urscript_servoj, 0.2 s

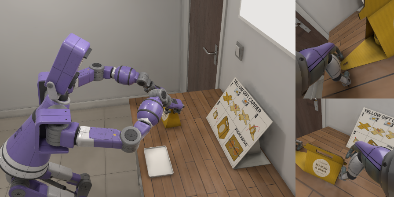R joints 108 19 -65 76 50 -70 59, 685 7 106, 3 31 -95, 100 -2 3, 21, tips 17 22 107, 17 71 108, 6 45 63, -10 44 55. L joints 114 45 -91 72 65 -47 35, 693 270 1, 3 0 -100, -100 3 -3, 35, tips 15 -13 110, 15 -81 112, 6 -43 75, -10 -40 67. Torso joints 334. Base. Camera 222 -1256 1065, 20 82 -54, 96 -27 -4
servoj([1.8901, 0.3234, -1.1295, 1.3221, 0.8642, -1.2138, 1.0333]) # right
rq_move(199) # right
set_thumb([0.017, 0.022, 0.107]) # right
set_index([0.017, 0.071, 0.108]) # right
set_middle([0.006, 0.045, 0.063]) # right
set_ring([-0.010, 0.044, 0.055]) # right
servoj([1.9858, 0.7915, -1.5930, 1.2629, 1.1338, -0.8207, 0.6190]) # left
rq_move(163) # left
set_thumb([0.015, -0.013, 0.110]) # left
set_index([0.015, -0.081, 0.112]) # left
set_middle([0.006, -0.043, 0.075]) # left
set_ring([-0.010, -0.040, 0.067]) # left
set_torso([0.334])
set_base([0.000, 0.000, 0.0000])

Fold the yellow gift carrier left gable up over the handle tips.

servoj([1.8900, 0.3192, -1.1307, 1.3137, 0.8650, -1.2136, 1.0322]) # right
rq_move(238) # right
set_thumb([0.018, 0.032, 0.103]) # right
set_index([0.018, 0.061, 0.105]) # right
servoj([1.9768, 0.7851, -1.5950, 1.2512, 1.1321, -0.8102, 0.6173]) # left
rq_move(170) # left
set_thumb([0.016, -0.016, 0.107]) # left
set_index([0.015, -0.079, 0.108]) # left
set_ring([-0.010, -0.041, 0.066]) # left
set_base([0.000, 0.000, -0.0002])
